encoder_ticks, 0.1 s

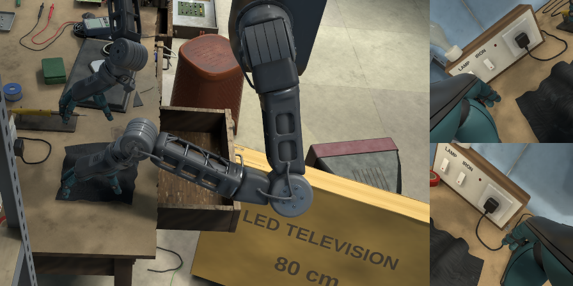R joints 94 -1 -120 101 -132 69 -68, 443 114 826, 0 0 -100, 99 12 0, 96, tips 15 -12 123, 21 106 124, 4 106 125, -13 107 122. L joints -22 32 10 130 28 -70 11, 407 343 808, 0 0 -100, -100 4 0, 96, tips 15 12 123, 21 -106 124, 4 -106 125, -13 -107 122. Torso joints 316. Base. Camera 301 1223 1870, -13 -70 -70, -99 6 13
3117,2042,687,3192,546,2828,1272,96,15,-12,123,21,106,124,4,106,125,-13,107,122,1794,2412,2166,3529,2364,1246,2179,96,15,12,123,21,-106,124,4,-106,125,-13,-107,122,316,0,0,2048

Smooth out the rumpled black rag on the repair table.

3054,2035,689,3211,483,2871,1297,96,15,-12,123,21,106,124,4,106,125,-13,107,122,1803,2391,2117,3530,2313,1255,2195,96,15,12,123,21,-106,124,4,-106,125,-13,-107,122,315,0,0,2048
